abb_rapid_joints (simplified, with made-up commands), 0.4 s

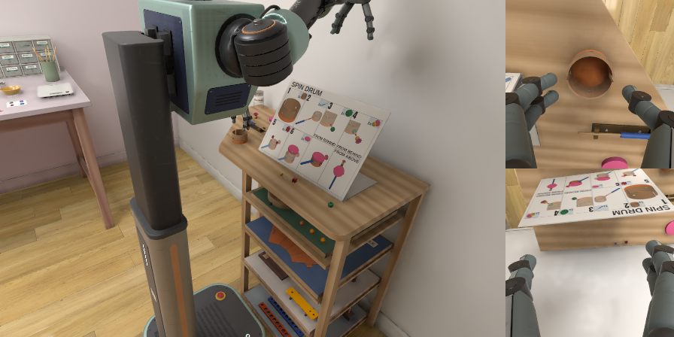R joints 108 -22 7 7 -114 -66, 623 4 1413, 0 0 -100, 0 100 0, 126, tips 0 -75 146, 12 74 147, -12 74 147. L joints 1 33 109 35 -107 -77, 413 371 992, 0 0 -100, -4 100 0, 77, tips 0 48 145, 12 -46 147, -12 -46 147. Torso joints 880. Base. Camera -299 -727 1544, 50 69 -52, 82 -57 3
T_ROB_R: MoveAbsJ [108.2,-22.1,6.8,7.3,-113.5,-66.0], v10, fine, tool0;
T_ROB_R: g_MoveTo 126.1;
T_ROB_R: Set_thumb [0.0,-74.9,145.6];
T_ROB_R: Set_index [11.5,73.6,146.7];
T_ROB_R: Set_middle [-11.5,73.6,146.7];
T_ROB_L: MoveAbsJ [0.7,32.8,109.4,34.6,-106.8,-77.0], v10, fine, tool0;
T_ROB_L: g_MoveTo 77.3;
T_ROB_L: Set_thumb [0.0,48.3,145.4];
T_ROB_L: Set_index [11.5,-46.2,146.6];
T_ROB_L: Set_middle [-11.5,-46.2,146.6];
Set_torso [879.7];
Set_base [0.0,0.0,0.0];

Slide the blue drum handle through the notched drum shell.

T_ROB_L: MoveAbsJ [-0.1,31.0,107.2,32.2,-104.4,-78.9], v50, fine, tool0;
T_ROB_L: g_MoveTo 78.6;
T_ROB_L: Set_thumb [0.0,48.5,145.2];
T_ROB_L: Set_index [11.5,-47.2,146.5];
T_ROB_L: Set_middle [-11.5,-47.2,146.5];
